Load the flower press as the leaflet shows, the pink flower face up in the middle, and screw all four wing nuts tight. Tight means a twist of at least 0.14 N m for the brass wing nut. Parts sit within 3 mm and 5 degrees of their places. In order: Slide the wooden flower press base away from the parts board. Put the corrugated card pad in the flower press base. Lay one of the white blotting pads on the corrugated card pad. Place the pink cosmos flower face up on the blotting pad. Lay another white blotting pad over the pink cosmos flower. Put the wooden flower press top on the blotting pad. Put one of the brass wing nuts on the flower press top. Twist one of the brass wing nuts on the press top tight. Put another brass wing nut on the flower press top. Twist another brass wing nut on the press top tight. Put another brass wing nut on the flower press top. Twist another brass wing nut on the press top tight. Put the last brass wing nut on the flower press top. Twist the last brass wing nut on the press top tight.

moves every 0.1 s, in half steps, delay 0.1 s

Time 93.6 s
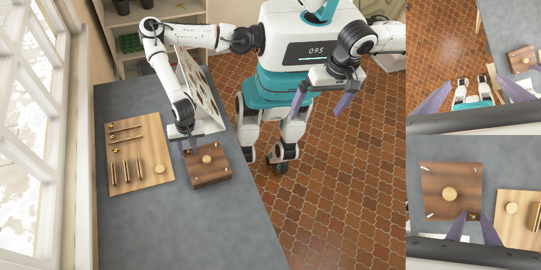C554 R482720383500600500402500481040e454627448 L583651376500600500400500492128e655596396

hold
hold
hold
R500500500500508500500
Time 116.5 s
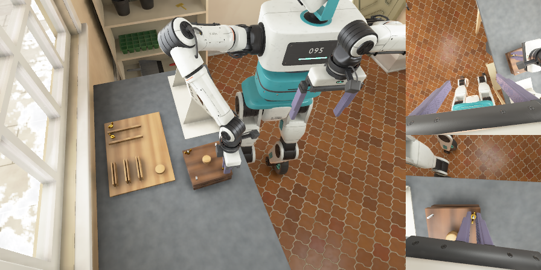C554 R520719364500600500506500400014e481602404 L583651376500600500400500492128e655596395

R499504502498616499500
R499504502500616500500e498502501
R499504502500616500500
R501504502500616500500e499504498
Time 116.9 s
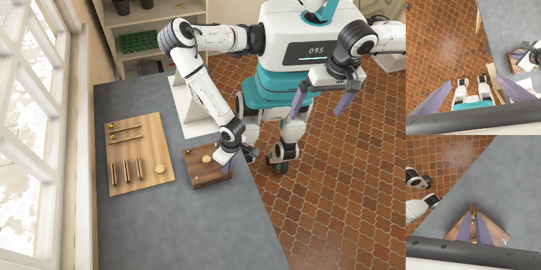C554 R520719364500600500427500431014e480602404 L583651376500600500400500492128e655596395

R501504502500614500500
R501504502501614498500e498502499
R501504502501616498500e493508502
R502504501500616500500e501502498
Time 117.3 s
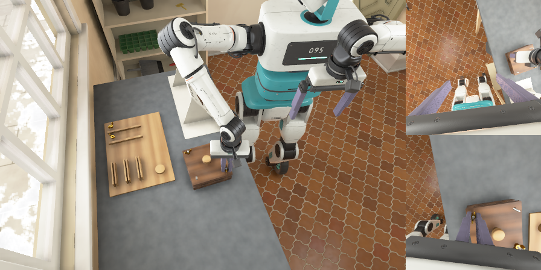C554 R520719364500600500401500510014e481602404 L583651376500600500400500492128e655596395

R502504501500616500500e499506498
R502504501500616500500
R500504500498614499500e500500500
R500504500498614499500e496504501
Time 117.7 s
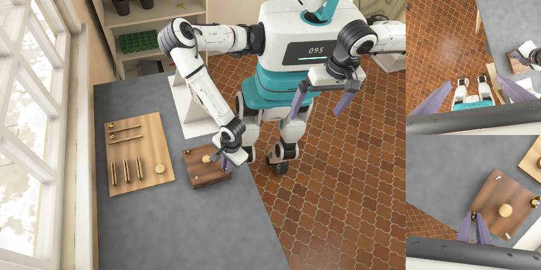C554 R520719364499600500443500582014e481602404 L583651376500600500400500492128e655596395

R500504500501616498500
R500504500501616498500
R500504500500608500500
R500504500500568500500
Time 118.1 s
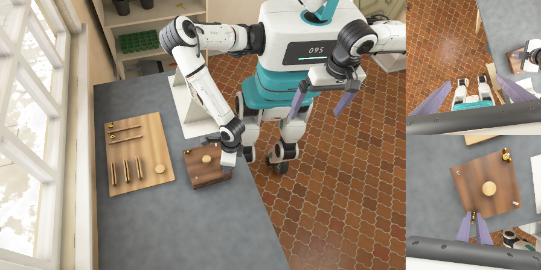C554 R520719364500600500525500597014e482600404 L583651376500600500400500492128e655596395

hold
R500504500500504500500
hold
R500504500500500500526
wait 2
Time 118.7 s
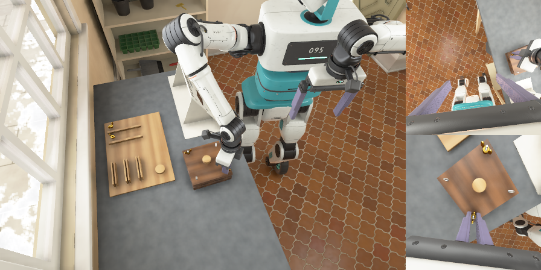C554 R520719364500600500543500590014e485598403 L583651376500600500400500492128e655596395

hold
hold
hold
R500500500500492500500
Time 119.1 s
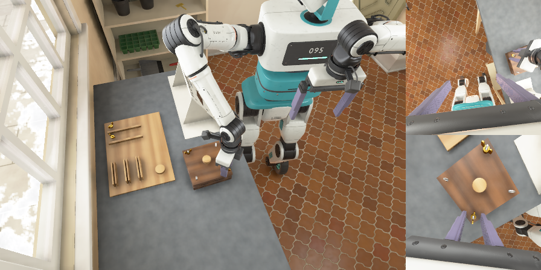C554 R520720364500600500543500590040e485599403 L583651376500600500400500492128e655596395

R499498502500452500500
R499496502500408500500e474520512
R499496502500388500500
R500498500500384500500
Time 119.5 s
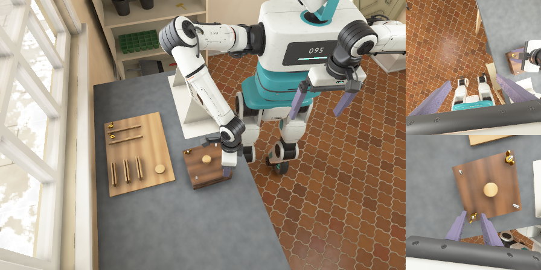C554 R520719364500600500498500600040e482601404 L583651376500600500400500492128e655596395

R501500498500382500500
R500500500500384500500
R500500500500384500500
R500502500500384500500e484520504
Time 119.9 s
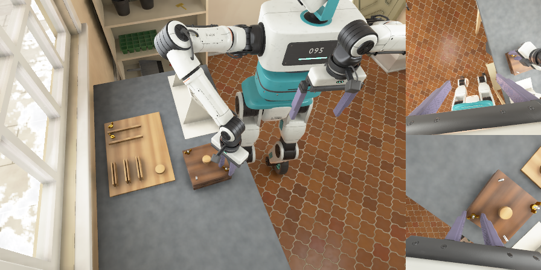C554 R520719364500600500422500562040e478605405 L583651376500600500400500492128e655596396

R501500498500384500500
R500500500500382500500
R500500500500382500500
R500500500500384500500
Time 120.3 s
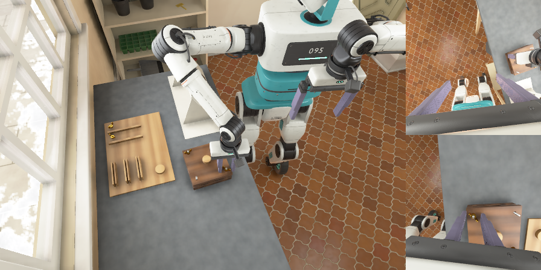C554 R520719364500600500402500478040e475608406 L583651376500600500400500492128e655596396

R500500500500384500500e489516503
R500500500500384500500
R500500500500384500500
R500500500500384500500
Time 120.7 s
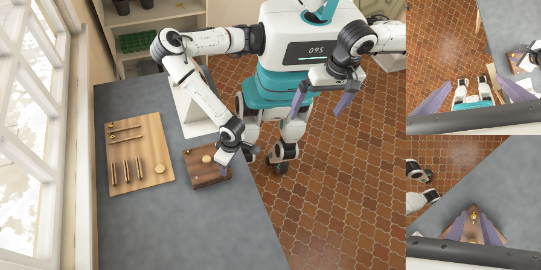C554 R520719364500600500455500411040e473611407 L583651376500600500400500492128e655596395

R500502500500384500500e493512502
R500502500502384501500
R500500500502382501500
R500498500500382500500e504492499
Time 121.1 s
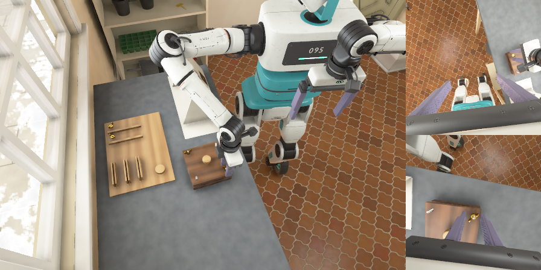C554 R520719364500600500540500408040e472613407 L583651376500600500400500492128e655596395

R500500500500384500500
R500500500500384500500
R500500500500384500500
R500500500500392500500
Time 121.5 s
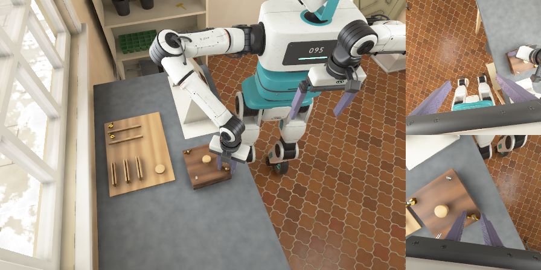C554 R520719364500600500596500473040e472613407 L583651376500600500400500492128e655596395

R500500500500432500500
R500500500500476500460
hold
hold
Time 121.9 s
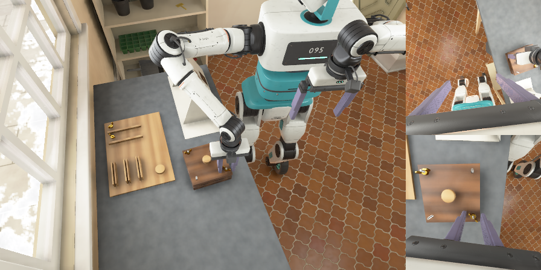C554 R520719364500600500599500514040e472613407 L583651376500600500400500492128e655596395

hold
hold
hold
R499500502500508500500
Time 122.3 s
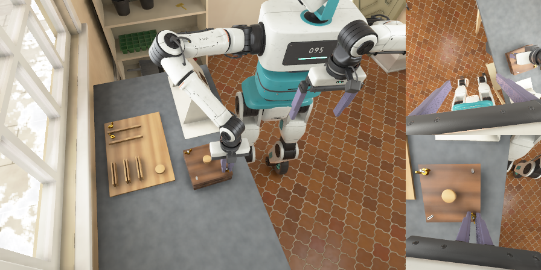C554 R520719364500600500599500514013e472613407 L583651376500600500400500492128e655596395

R500500500500548500500
R500502500500592500500e502498499
R498502499500614500500
R498502501500616500500
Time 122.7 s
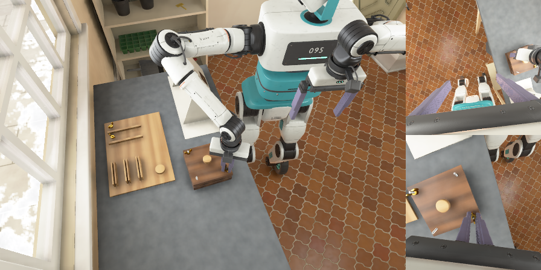C554 R520719364500600500595500468013e472613407 L583651376500600500400500492128e655596395

R498502501500616500500
R498502501500618500500
R498502501502618501500e505492497
R498502501502616501500
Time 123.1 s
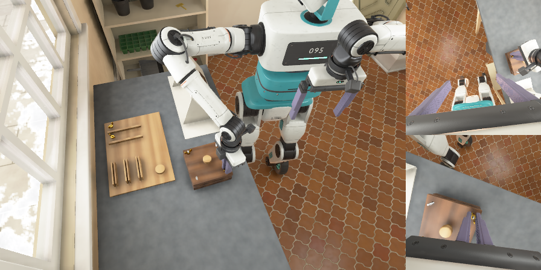C554 R520719364500600499535499406013e474610407 L583651376500600500400500492128e655596395

R498502501500616500500
R497502503500618500500
R497502503500618500500
R497502503502616501500e509490496
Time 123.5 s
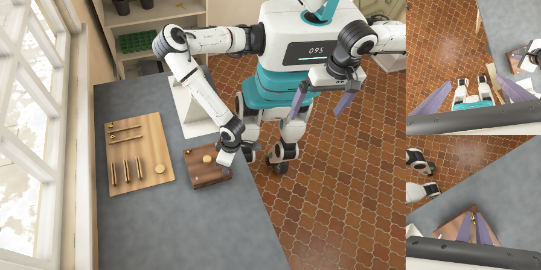C554 R520719364500600499450500414013e476608406 L583651376500600500400500492128e655596395

R497502503502616501500
R497502503502618501500
R497502503502618501500
R499502504500616500500
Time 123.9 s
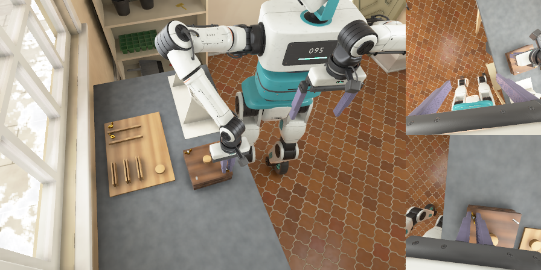C554 R520719364500600500401500484013e478605405 L583651376500600500400500492128e655596395

R499502504500616500500e507492498
R499502504502618501500e498504499
R499502504502618499500
R499502504500616500500e501502498
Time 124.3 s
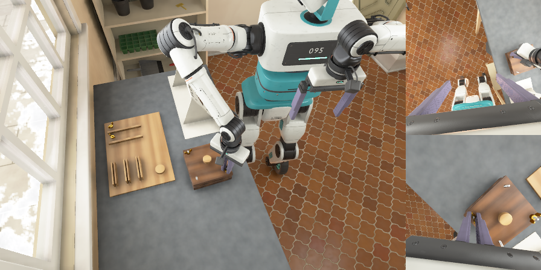C554 R520719364500600499425500567013e480602404 L583651376500600500400500492128e655596395

R499502504500616500500
R499502504501618498500e509492496
R501502502502618499500e509494496
R499502502502608501500e501502498
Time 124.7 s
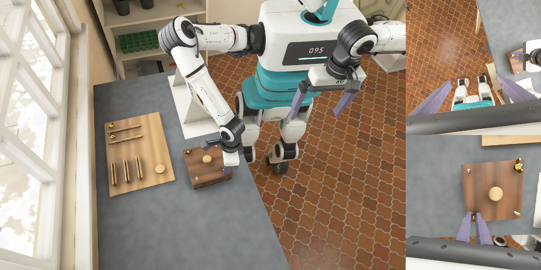C554 R520719364500600499504501600013e481601404 L583651376500600500400500492128e655596395

R499502502500568500500
hold
hold
hold
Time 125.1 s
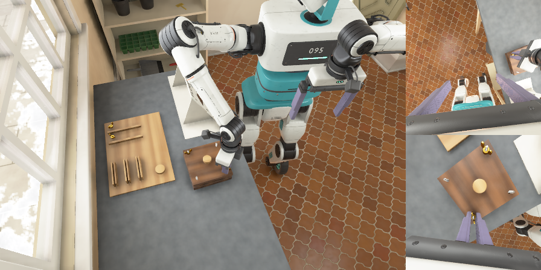C554 R520719364500600499544501590013e482601404 L583651376500600500400500492128e655596395

R499502502500500500527
hold
hold
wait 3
R502500499500474500500
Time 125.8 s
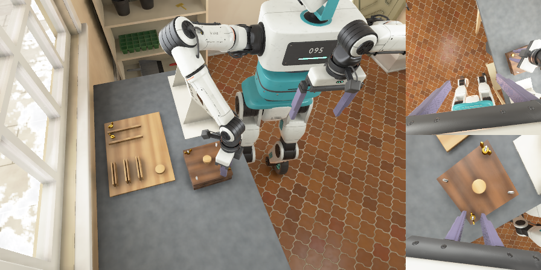C554 R520720364500600500544500590040e482601404 L583651376500600500400500492128e655596395

R502498499500426500500
R501498498500394500500
R500500500500384500500
R500500500500384500500
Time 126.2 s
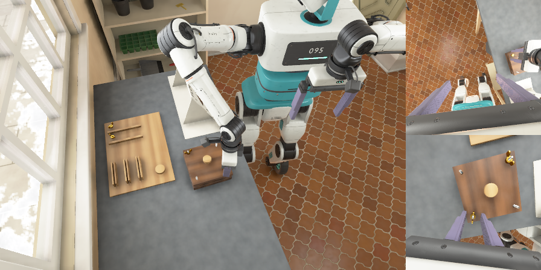C554 R520720364500600500498500600040e480603404 L583651376500600500400500492128e655596395

R500500500500384500500e482522506
R500500500500382500500
R500500500500382500500
R500500500500384500500
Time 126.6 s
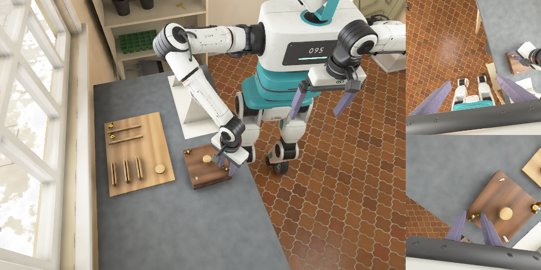C554 R520720364500600500421500562040e476607406 L583651376500600500400500492128e655596395

R501500498500384500500e489516503
R501500498500382500500
R500502500500384500500
R500500500500384500500
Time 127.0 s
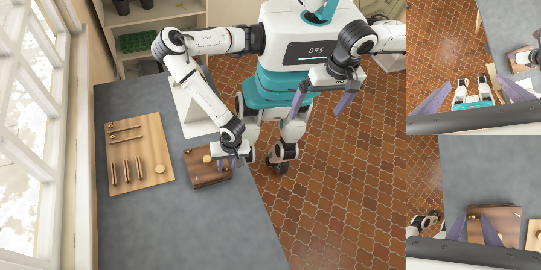C554 R520720364500600500402500478040e474610406 L583651376500600500400500492128e655596395

R499500502500382500500e491514504
R500500500500382500500
R500500500500384500500
R500500500500384500500
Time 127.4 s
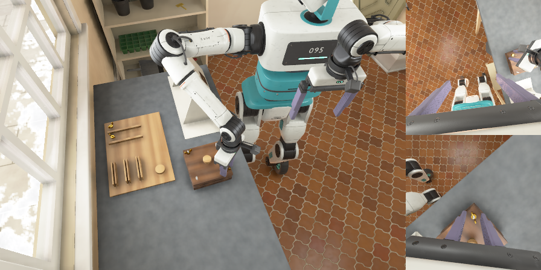C554 R520720364500600500456500410040e473612407 L583651376500600500400500492128e655596395

R500500500500384500500
R500500500500384500500e504494499
R500500500500382500500
R500500500499382502500
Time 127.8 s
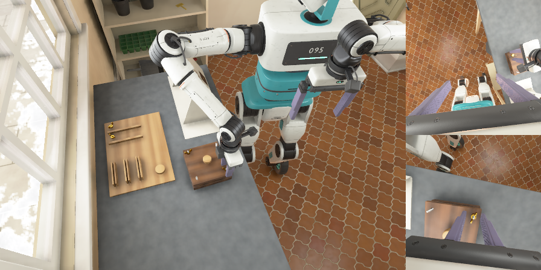C554 R520720364500600500541500409040e472612407 L583651376500600500400500492128e655596395

R500500500501384502500
R500500500502384501500
R500500500500382500500e502496501
R500500500500382500500
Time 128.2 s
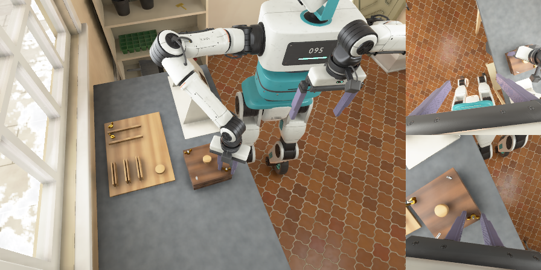C554 R520720364500600500597500474040e472613407 L583651376500600500400500492128e655596395

R500498500500384500500
R500500500500410500500
R500502500500456500500
R500500500500490500460
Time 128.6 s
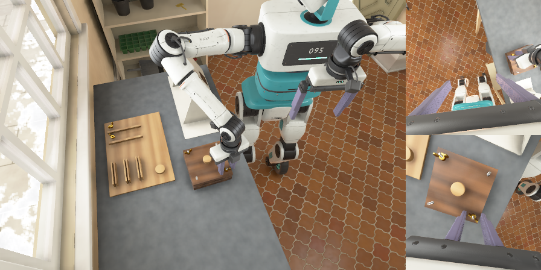C554 R520720364500600500585500552040e472613407 L583651376500600500400500492128e655596396

hold
hold
hold
hold
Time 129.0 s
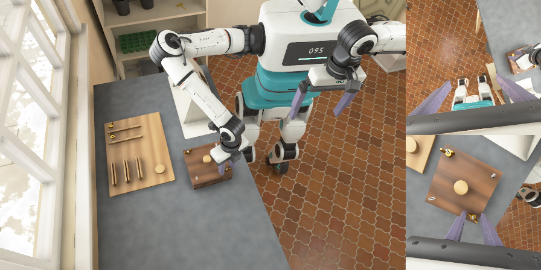C554 R520720364500600500583500556034e472613407 L583651376500600500400500492128e655596396

hold
hold
hold
R501500498500526500500
R501502498500572500500
